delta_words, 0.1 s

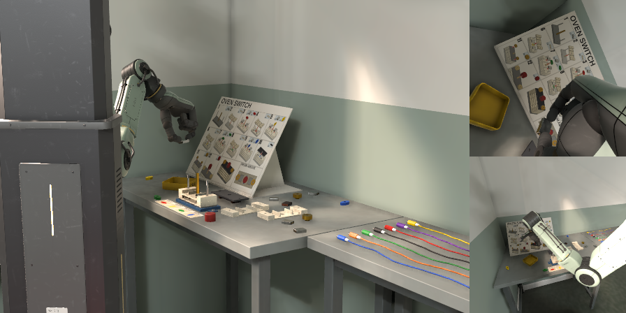R -154 381 2260, 32 92 -22, 64 -4 77, 12, tips 23 34 130, 24 75 131, 8 54 76, -14 52 68. Base. Camera 545, 0 19 98, 100 0 0

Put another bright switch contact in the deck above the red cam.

R right 14 down 4 near 62 tipnear 2 cw 9 close 12t500504498i501494497m500500501r500500500
